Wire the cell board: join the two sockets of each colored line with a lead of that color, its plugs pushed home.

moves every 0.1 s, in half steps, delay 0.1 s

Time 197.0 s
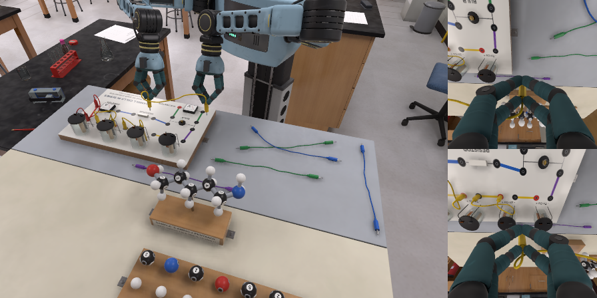C545 R441628447492595470597499474000t519495630i519505630m481509630r481492629e417576532 L488625437492595470596500473000t519505630i519494631m481491630r481508630e558556413

B499496489
hold
hold
hold
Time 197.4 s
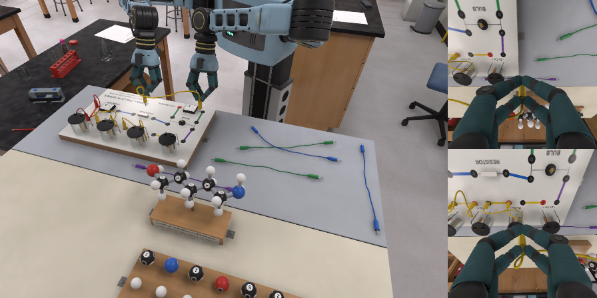C545 R438628451491595470596500471000t519495630i519505630m481509630r481492629e416576539 L485625440491595470595500470000t519505630i519494631m481491630r481508630e552556414

hold
hold
R501518504 L490510507
R502542503 L480522510
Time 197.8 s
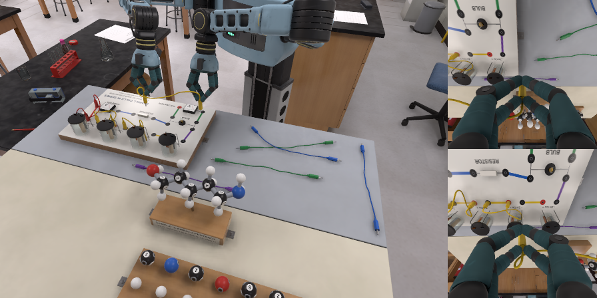C545 R438628451491595471596500471000t519495630i519505630m481509630r481492629e416576539 L485625440491595470596500470000t519505630i519494631m481491630r481508630e552556414

R502580506 L471534511
R500610507 L468536514
R500624507 L474528512
R502618506498502501500e499544496 L484518509
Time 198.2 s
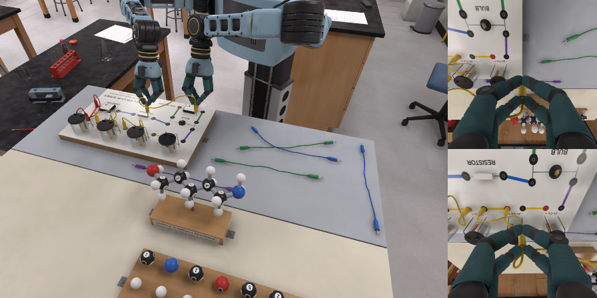C545 R438641452491595471596500471000t519495630i519505630m481509630r481492629e415580539 L481630441491595470596500471000t519505630i519494631m481491630r481508630e547558415

R505594506
R505564504
R504536502
hold
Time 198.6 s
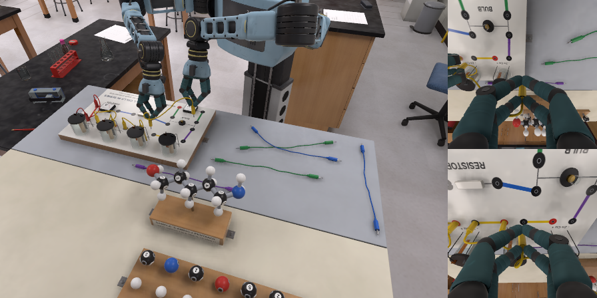C545 R438655452491595470595500470000t519495630i519505630m481509630r481492629e415587538 L479632442491595470596500470000t519505630i519494631m481491630r481508630e544559416

hold
hold
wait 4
R503498500 L504498499
hold
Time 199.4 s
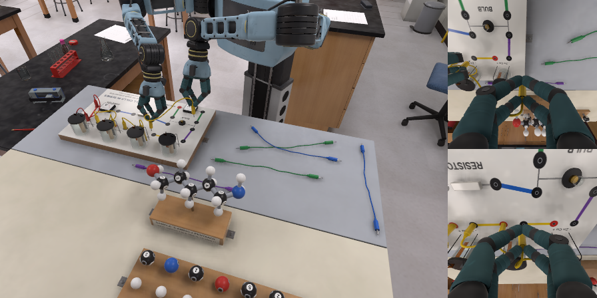C545 R438657452491595470595500470000t519495630i519505630m481509630r481492629e415588538 L479632442491595470596500470000t519505630i519494631m481491630r481508630e544560416

hold
hold
hold
R503506498502500493500
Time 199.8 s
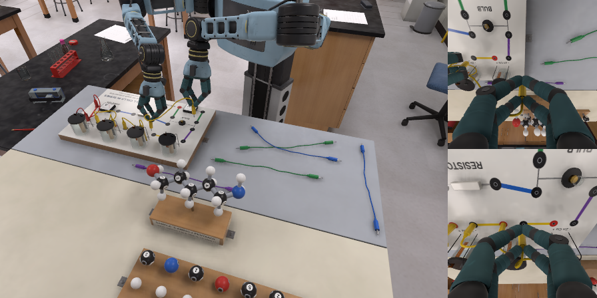C545 R438657452491595470595500470000t519495630i519505630m481509630r481492629e415587538 L479632442491595470595500470000t519505630i519494631m481491630r481508630e545559415

R505512496503500488500
R505516496
R503514498
R503510500500500497500
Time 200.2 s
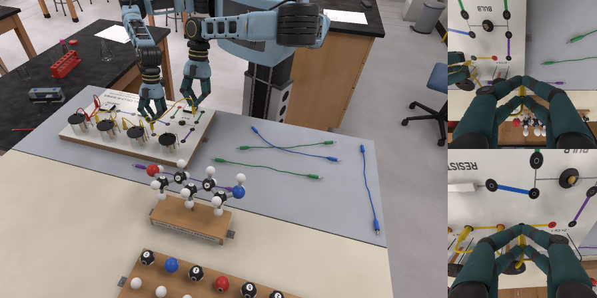C545 R438659452495596472595496470000t519495630i519505630m481509630r481492629e415588538 L479632442491595470596500470000t519505630i519494631m481491630r481508630e545559415

R503508500
R503510500
R503512500
R501516502
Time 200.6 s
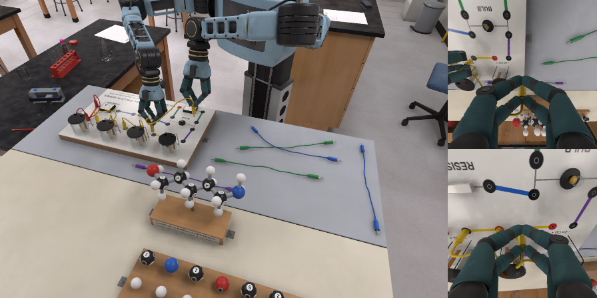C545 R438661452496596472595495470000t519495630i519505630m481509630r481492629e416589537 L479632442491595470595500470000t519505630i519494631m481491630r481508630e545559415

R501518502
R501522502
R502524503
R501526502
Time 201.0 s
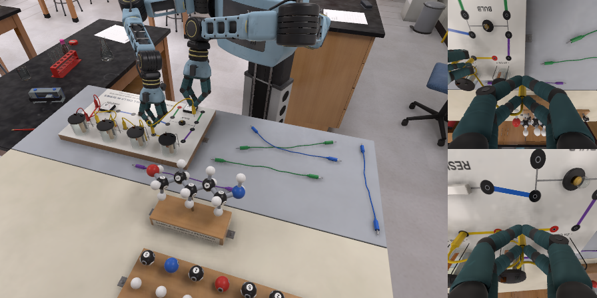C545 R438663452496596471595495470000t519495630i519505630m481509630r481492629e416590537 L479632442491595470596500470000t519505630i519494631m481491630r481508630e545559415

R501524502
R501524502
R501526502
Rr500515493 L500500500
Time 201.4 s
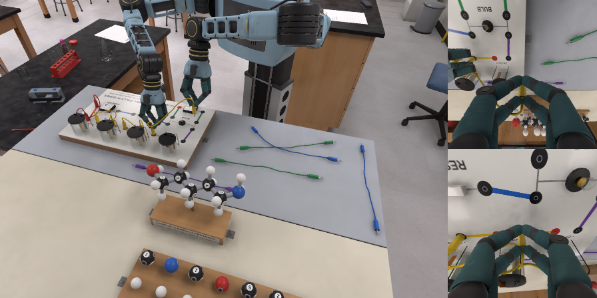C545 R439665452496595470595495470000t519495630i519505630m481509629r481492629e416592537 L480632442491595470596500470000t519505630i519494631m481491630r481508630e545560415

hold
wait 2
R502512503t500511495
R502508503t500505497i500489494m500490496r500509496
R502502503t500495500i500502499m500501500r500498501
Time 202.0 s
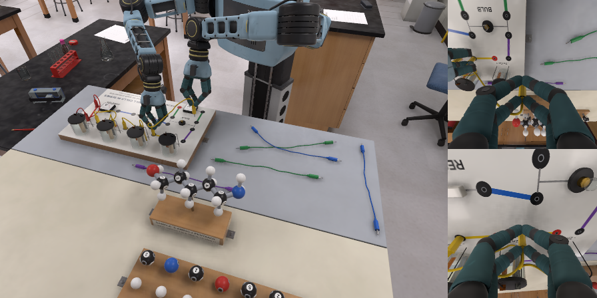C545 R438666452496595470595495470000t519494630i519505630m481509629r481492629e416592537 L479632442491595470595500470000t519505630i519494631m481491630r481508630e545560415

R501498502t500488501i500512501m500508502r500491502
R501494502t500489501i500513501m500509502r500489503
Rm500509502r500489502
R505486506r500494501
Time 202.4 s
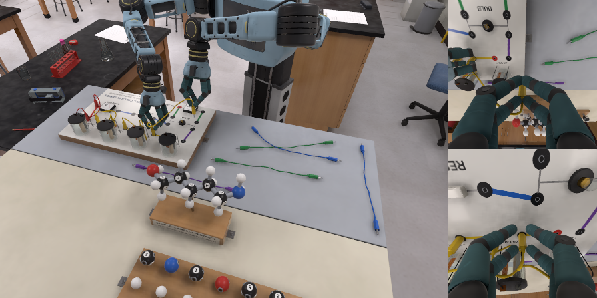C545 R438666452496596472595495470015t519484631i519515631m481515631r481484631e416592537 L479632441491595470596500470000t519505630i519494631m481491630r481508630e545560415

R507480512m500502500r500499500
R509464523 L501500502
R509446533m500499500e495470526 L497504502
R501422539 L480516507
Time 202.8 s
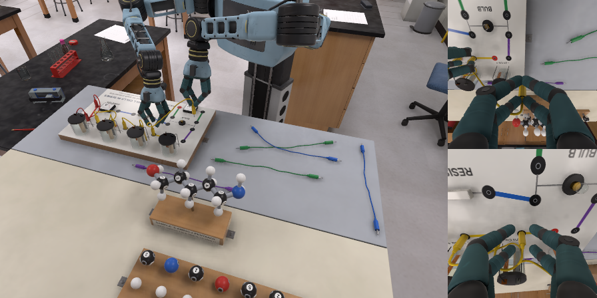C545 R439662454496596472595495470020t519482631i519518631m481519631r481481631e415591538 L479632442491595470596500470000t519505630i519494631m481491630r481508630e545559415

R485404541500500503500 L459530512
R452396536501500504500 L433548517
R420396526499500506500 L411560521
R396402517499498506500 L404572521
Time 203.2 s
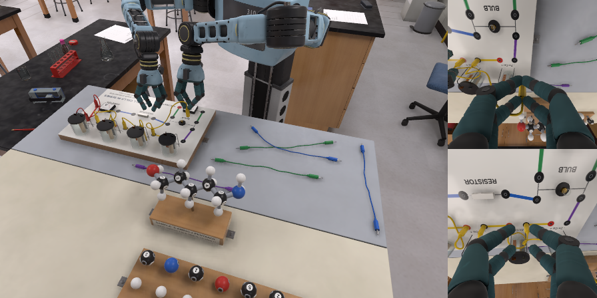C545 R435648460495596471595496470020t519482631i519518631m481518631r481482631e414585546 L472637443491595470596500471000t519505630i519494631m481491630r481508630e539561417

R391412511499498506500 L408578520
R410430506499500506500 L429578518
R436448505499500506500 L452576513
R467470502 L476562508
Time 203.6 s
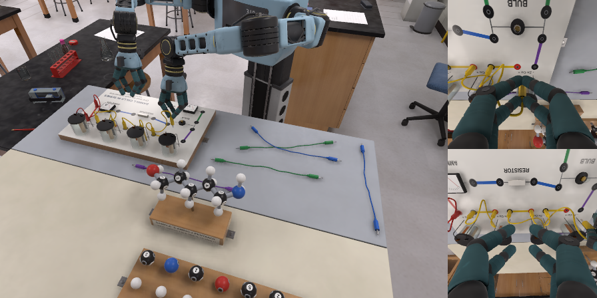C545 R419634461493595471596498471020t519482631i519518631m481518631r481482631e414580553 L458649446492595470596499471000t519505630i519494631m481491630r481508630e526570425

R486484501 L491548504
L498528501
hold
hold
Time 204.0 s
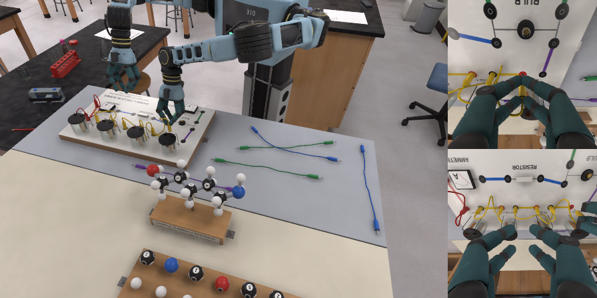C545 R416632461491595471596500471020t519482631i519518631m481518631r481482631e414580554 L455656447491595470596500471000t519505630i519494631m481491630r481508630e522575427

hold
hold
L504510499
L506520498
L505524496
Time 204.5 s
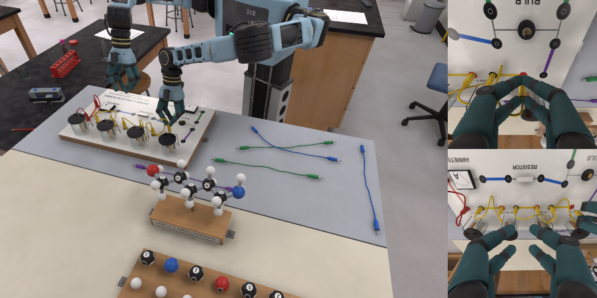C545 R415632461491595471596500471020t519482631i519518631m481518631r481482631e414580554 L455657447491595470596500470000t519505630i519494631m481491630r481508630e522576427

L503520498
L502516499
L503516500
L503518500
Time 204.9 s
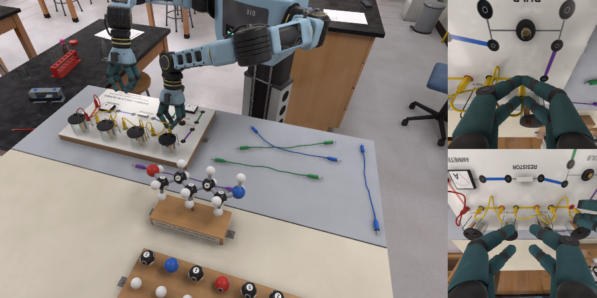C545 R415632461491595471596500471020t519482631i519518631m481518631r481482631e414580554 L456661446491595470595500470000t519505630i519494631m481491630r481508630e521578427

L503518500
L503520500
L504524499
L504528499r500482491
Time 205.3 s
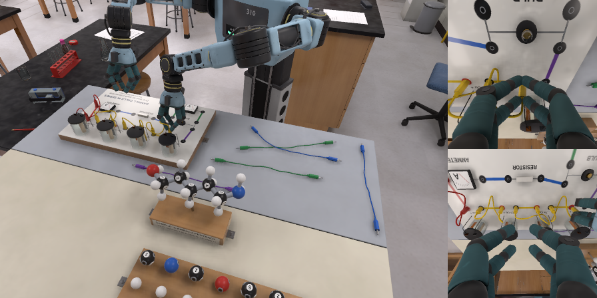C545 R416632462491595471596500471020t519482631i519518631m481518631r481482631e414580554 L456663447491595470595500470000t519505630i519494631m481491630r481508630e521579428

L503524498
L504526499
L503528498
hold
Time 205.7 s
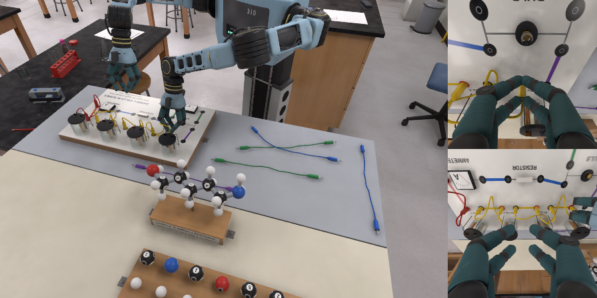C545 R416632462491595470596500471020t519482631i519518631m481518631r481482631e414580554 L456665447490595469596500470000t519505630i519494631m481491630r481508630e520580428

hold
hold
L502514499m500517492
L502510499t500494497i500512494m500511495r500488495
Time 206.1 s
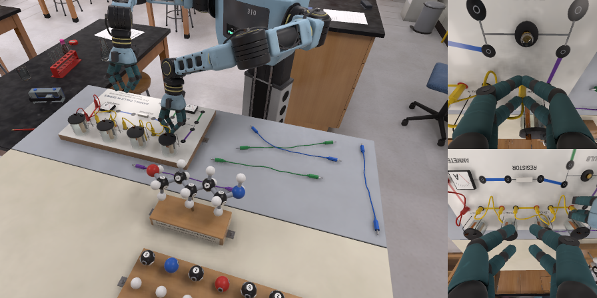C545 R416632462491595470596500471020t519482631i519518631m481518631r481482631e414580554 L456666447490594469596500470000t519505630i519494631m481492630r481508630e520581428

L502504499t500505499i500498498m500499499r500500499
L502498499t500512500i500489500m500491501r500509501
L503496500t500512501i500488501m500490502r500510502
L503494500m500489502r500510502
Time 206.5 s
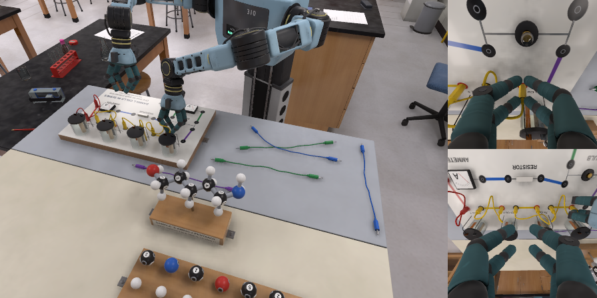C545 R415632461491595471596500471020t519482631i519518631m481518631r481482631e414580554 L456666446491595470595500470006t519512630i519490630m481488629r481512630e520581428

L506488505m500491502r500507501
Rt500498500i500502500m500502500r500498500 L508480511r500502500
R506496501501502502500 L511462522
R510494497504506499500 L513442531t500502500i500497500m500496500r500501500
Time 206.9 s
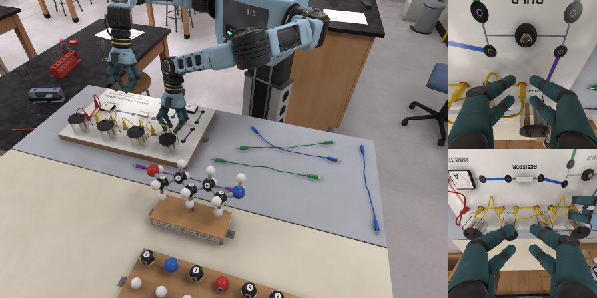C545 R415632461491595471596500471022t519481631i519519631m481519631r481481631e414580554 L456664447491595470596500470019t519518631i519483631m481479632r481520631e521580428

R525484494514518495500 L517414533502496499500m500499500r500501500
R543476488526532488500 L523392528503492498500m500501500
R565470480542544479500e512464392 L530372503506482498500m500503500
R581468472557552470500e524466363 L539366476512472496500e549438472
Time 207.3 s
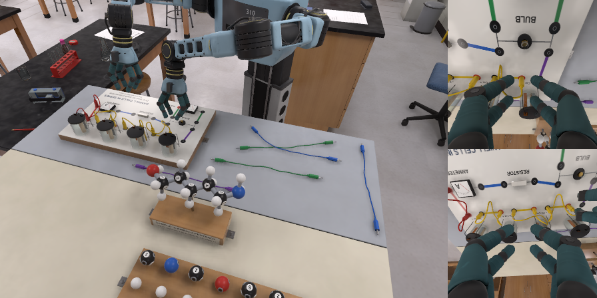C545 R419630461492598480592499460024t519480631i519520631m481520631r481480631e414578549 L458651452492595471596500473024t519520631i519480631m481478632r481520631e522574427

R591472468566554461500 L552382439520460497500
R594476466569554452500 L565408410529452496500
R592484467564554445500 L581440384538444497500
R588488468559558442500 L589466365544440500500
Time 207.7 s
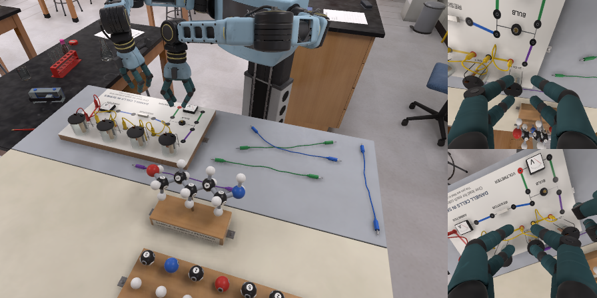C545 R433626456513598514576499435024t519480631i519520631m481520631r481480631e419574528 L466633443498598481600501493024t519520631i519480631m481480632r481520631e532565421

R583490471546566444500 L592482362542432504500
R580492474534574448500e515534469 L591490364538426507500
R573494478522584456500 L584494371529416509500e624522463
R569496482514592462500 L577494381522408509500e612514477
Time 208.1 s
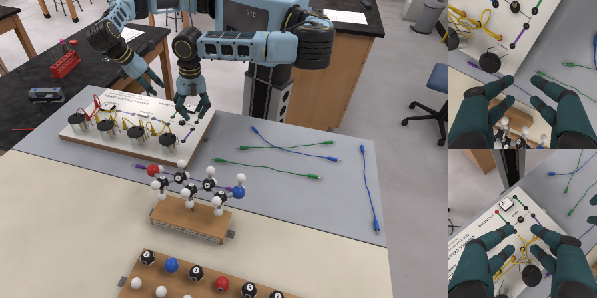C545 R447624451549584526547500412024t519480631i519520631m481520631r481480631e424579515 L480630422498600503595501530024t519520631i519480631m481480632r481520631e554568409

R564498483508596467500 L571496388517402510500
R564498485502598469500 L568498390513400511500
R561498488497596470500 L565498395510404510500
R557496490494592472500 L560498403507412510500
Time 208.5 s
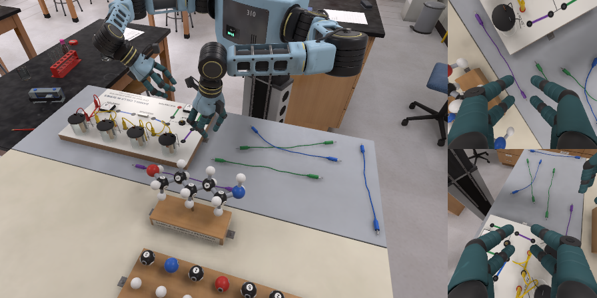C545 R458624448569572498497500400024t519480631i519520631m481520631r481480631e420583523 L491629403488599510567500575024t519520631i519480631m481480632r481520631e572571406

R547496493492576476500 L550498426505430506500
R536496498491558482500 L536498448504450505500
R522496499 L521498472500472503500
R511498502495518494500
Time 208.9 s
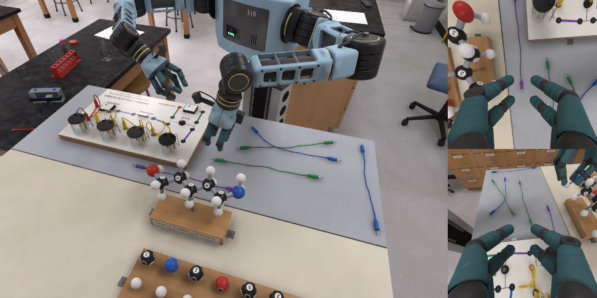C545 R466623445570563468458500409024t519480631i519520631m481520631r481480631e415586538 L498629391481598508535499594024t519520631i519480631m481480632r481520631e583573406

hold
hold
L501498502500500500500
hold
hold
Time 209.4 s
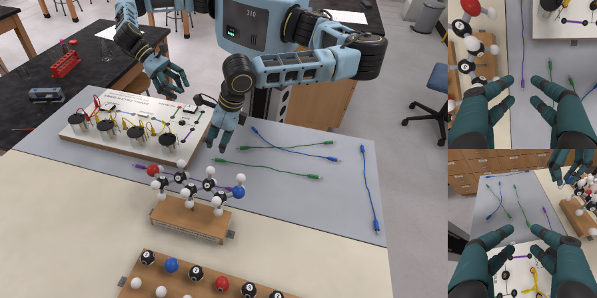C545 R466623445570561464454500411024t519480631i519520631m481520631r481480631e415587541 L499629390480598506531500595024t519520631i519480631m481480632r481520631e584573406

hold
L500500503
R500500503 L498500504
R498502504 L498500504
L498500504
hold
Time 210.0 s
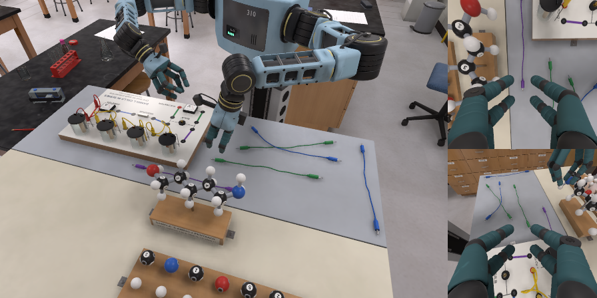C545 R466623445570561463454500411024t519480631i519520631m481520631r481480631e415587541 L499629390480598506531500595024t519520631i519480631m481480632r481520631e584573406

hold
hold
L502516503
L502536503
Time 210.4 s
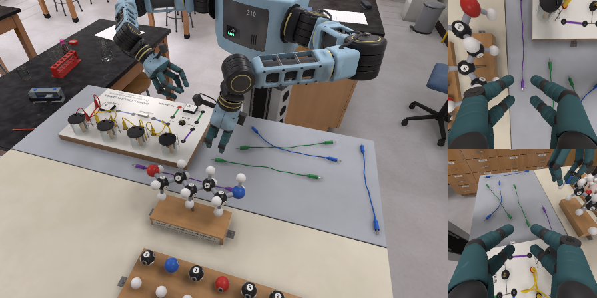C545 R466623445570561463454500411024t519480631i519520631m481520631r481480631e415587541 L499629390480598506531500595024t519520631i519480631m481480632r481520631e584573406

L502572503e492518496
L501602502e489524496
Re501496494 L501628502
L501640502
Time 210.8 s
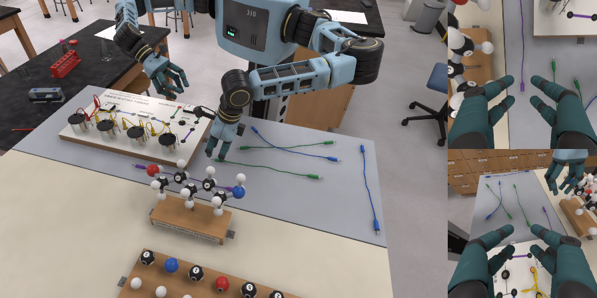C545 R466623445570561463454500411024t519480631i519520631m481520631r481480631e415587541 L499641390481598507531500595024t519520631i519480631m481480632r481520631e583576406

L504634502
L502620503
L502590503
L502560503
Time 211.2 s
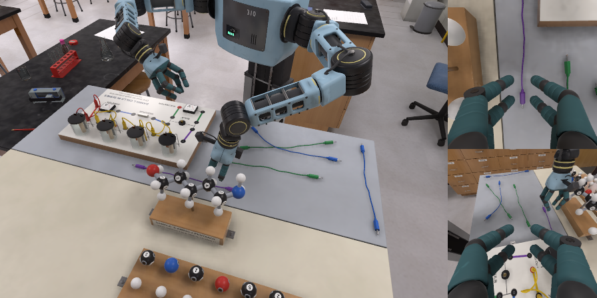C545 R466623445570561463454500411024t519480631i519520631m481520631r481480631e415586541 L499662390481598507531499595024t519520631i519480631m481480632r481520631e580582405

L502532503
hold
hold
hold
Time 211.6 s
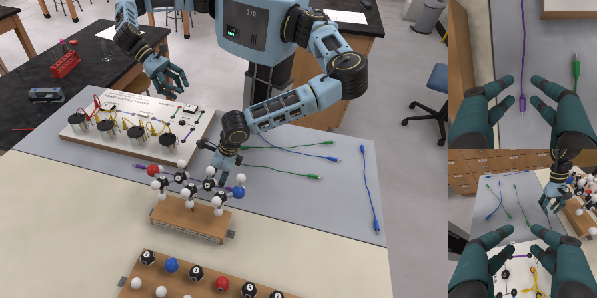C545 R466623445570561463454500411024t519480631i519520631m481520631r481480631e415586541 L499668390480598507531500595024t519520631i519480631m481480632r481520631e579585405

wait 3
L501498502
hold
hold
L503502500500498500500t500494500i500506500m500506500r500494500
L503508500
L503518500500496500500t500494500m500507500
L503524500500496500500t500494500i500506500m500507500r500494500
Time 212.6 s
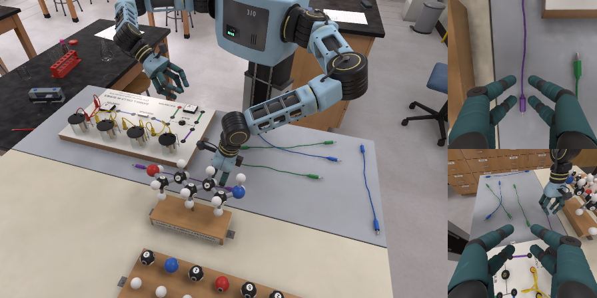C545 R466623445570561463454500411024t519480631i519520631m481520631r481480631e415586541 L499669390480598506531500595015t519515631i519484631m481484632r481516631e579585405

L503530500t500494500i500505500m500506500r500494500
L503530500t500494500i500506500m500507500r500494500
R504498502 L504528502t500494500i500506500m500507500r500494500
R507498500 L507524502t500495500i500506500r500494500
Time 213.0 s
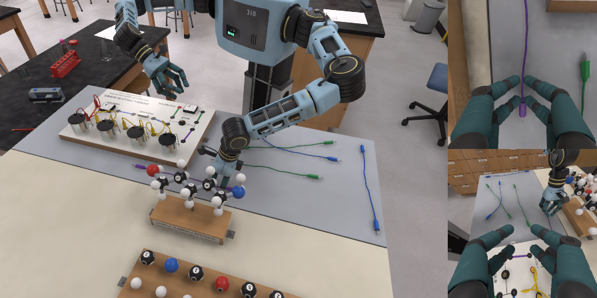C545 R466623445570561463454500411024t519480631i519520631m481520631r481480631e415586541 L499673390480598506529500596002t519508631i519490631m481492632r481510631e578587405

R520498497 L518516501t500499499i500502499m500503499r500498499
R534498492 L536508501500498500500t500495498i500508497m500509496r500492497
R549500489 L553502498i500507497m500507497r500494497
R561498485 L568500495500496500500t500493497i500510496m500510495r500491496
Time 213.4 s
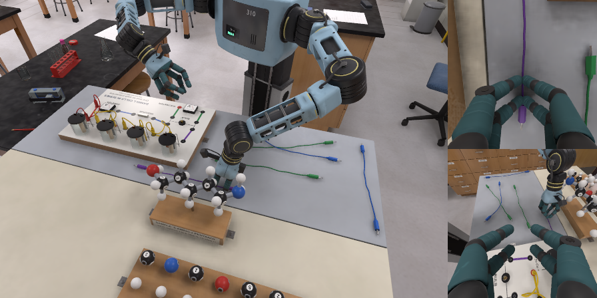C545 R469623444570561463454500411024t519480631i519520631m481520631r481480631e415586540 L502676390480598506529500596000t519506631i519493631m481496631r481506631e579588405

R566498481 L582500490i500509496m500509496
R567498480 L594502486500496500500
R567500483e508488457 L606502482500496500500t500494497i500510496m500509496r500491496
R567500483500500500500 L616500479500494500500t500493497i500511495m500511495r500490495
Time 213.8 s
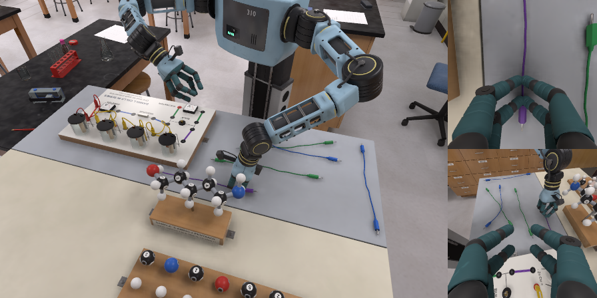C545 R479623441570562464454500411024t519480631i519520631m481520631r481480631e416586535 L515676388480598505527500596000t519505631i519493631m481496631r481506631e590588407

R567498483 L626500479500494500500t500494498i500509496m500509496r500491497
R567498483 L630500481500494500500t500493497i500510495m500510495r500491496
R567498483 L633500492500492500500i500511495m500511495r500489495
R567498483500500500500 L633500502502488499500t500494497i500509496m500508496r500491496
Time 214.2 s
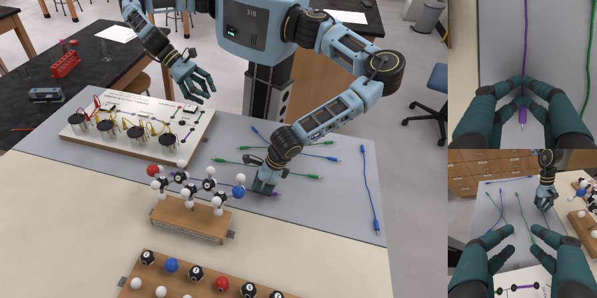C545 R490623438570562464454500411024t519480631i519520631m481520631r481480631e418584528 L535676384479598505524500597000t519505631i519493631m481497631r481506631e605588413

R567498483 L629500510502486499500t500493497i500510495m500510495r500490495
R565500484 L623500511502486499500i500512495m500511495r500489495
R565500484e526482451 L612500510499490498500i500510496m500510496r500491496
R564500483 L597500510499492498500m500510495r500491496
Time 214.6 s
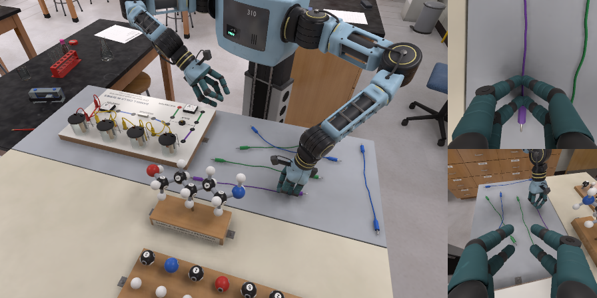C545 R500623435570562464454500411024t519480631i519520631m481520631r481480631e421582520 L555676385479598504517500599000t519505631i519493631m481496631r481506631e620588423

R563498484 L580496508499494498500t500499498i500505497m500504497r500496497
R557498486 L565490507502494499500t500508500i500495499m500493499r500506499
R541498492 L544474505t500514500i500488500m500485500r500513500
R526498495 L527460503t500513501i500487501m500485501r500514501
